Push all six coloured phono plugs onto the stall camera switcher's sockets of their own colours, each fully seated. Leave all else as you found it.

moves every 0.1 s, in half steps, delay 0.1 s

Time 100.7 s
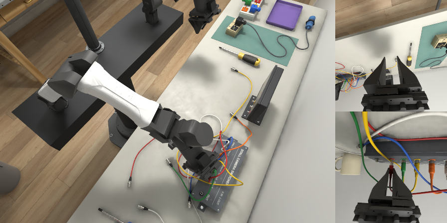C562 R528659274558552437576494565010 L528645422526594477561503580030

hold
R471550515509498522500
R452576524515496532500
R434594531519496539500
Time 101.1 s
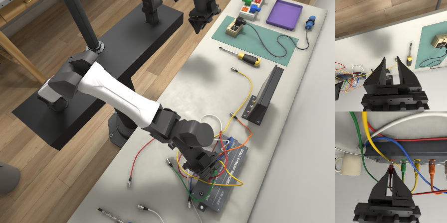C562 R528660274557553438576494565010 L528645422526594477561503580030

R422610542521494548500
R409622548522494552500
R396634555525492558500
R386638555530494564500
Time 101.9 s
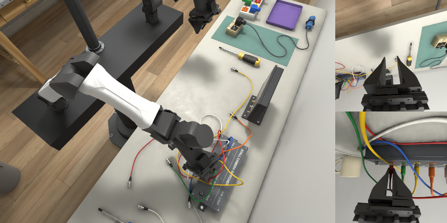C562 R527664275556556439576495565010 L528645422526594477561503580030

R372642576535490570500
R372644573
R370644570535492573500
hold
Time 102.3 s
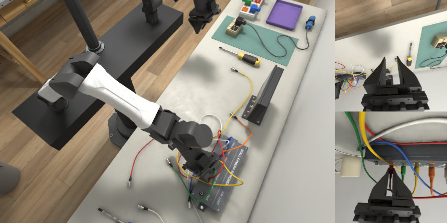C562 R527664276557555439575495566010 L528645422526594477561503580030

hold
R398618553530494561500
R423594539523496547500
R446566529516496534500
R465544521511498522500
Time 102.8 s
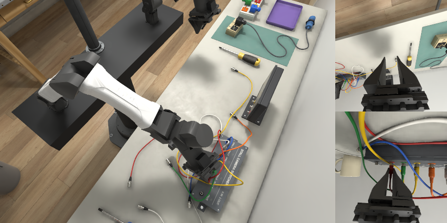C562 R528663275557554438576495565010 L528645422526594477561503580030

R485518510505498509500
R497496500500500500500
R504490499500500497500
R506488498499500496513
R504494502500500497500
R500498503501500501500
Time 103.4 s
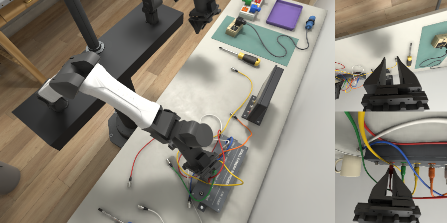C562 R528660275558551437576494565019 L528645422526594477561503580030

R491490514
R482476522
R473458532
R465440542
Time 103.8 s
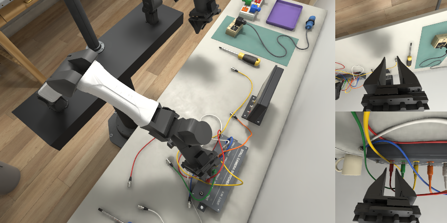C562 R527658277558552437576494565023 L528645422526594477561503580030

R453422547505498503500
R442416549511498509540
R428434545519498518540
R415460540525500526540
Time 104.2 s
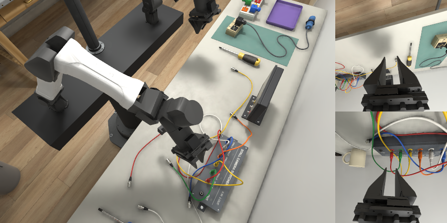C562 R519645285557555439575494565032 L528645422526594477561503580030

R414480542531500529522
R424486538530500527500
R433488533526500523500
R444488528522500518500
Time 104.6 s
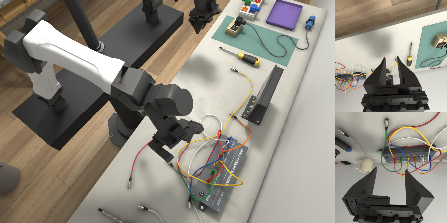C562 R503639292546574451576496565075 L528645422526594477561503580030

R459490520516502512500
R472492514509502508500
R485496508505500503500
hold
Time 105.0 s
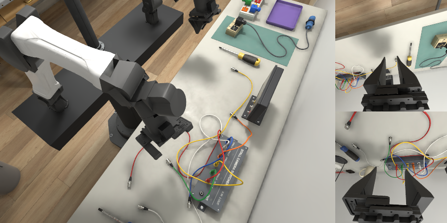C562 R495638296538583459577496564075 L528645422526594477561503580030

R499498501
R499498501
hold
hold
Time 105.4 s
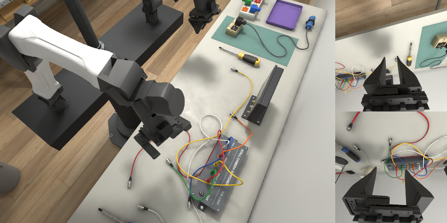C562 R494637297538584460577496564075 L528645422526594477561503580030

hold
hold
hold
hold
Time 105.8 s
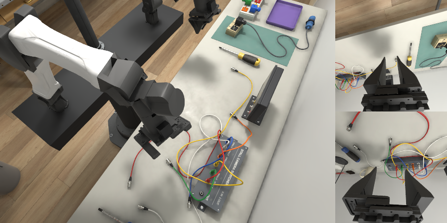C562 R494637297538584460577496564075 L528645422526594477561503580030

hold
hold
hold
hold
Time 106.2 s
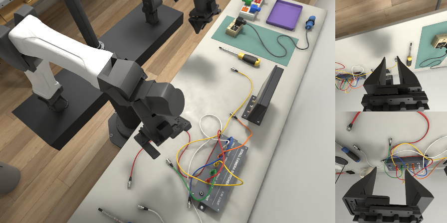C562 R494637297538584460577496564075 L528645422526594477561503580030

done
